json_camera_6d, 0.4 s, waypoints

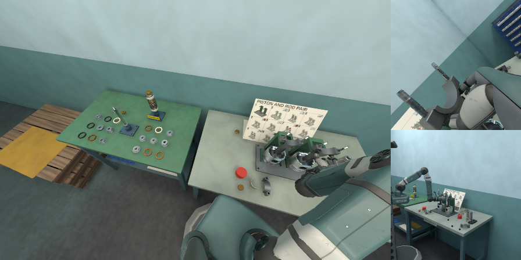R 652 114 666, 27 -77 58, 96 23 -14, 25, tips 13 20 124, 14 76 125, 6 45 63. Base. Head 40 55. Camera 842, 0 -57 -82
{"arm": {"position": [0.652, 0.114, 0.666], "rotation": [0.030, -0.593, -0.805, 0.962, 0.235, -0.137], "gripper": 0.025, "thumb": [0.013, 0.020, 0.124], "index": [0.014, 0.076, 0.125], "middle": [0.006, 0.045, 0.063]}, "base": [0.000, 0.000, 0.000], "head": [0.699, 0.961]}

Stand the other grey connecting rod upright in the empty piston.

{"arm": {"position": [0.653, 0.111, 0.671], "rotation": [0.028, -0.591, -0.806, 0.963, 0.232, -0.137], "gripper": 0.010, "thumb": [0.023, 0.063, 0.106], "index": [0.022, 0.031, 0.107], "middle": [0.006, 0.045, 0.063]}, "base": [0.000, 0.000, -0.001], "head": [0.698, 0.961]}
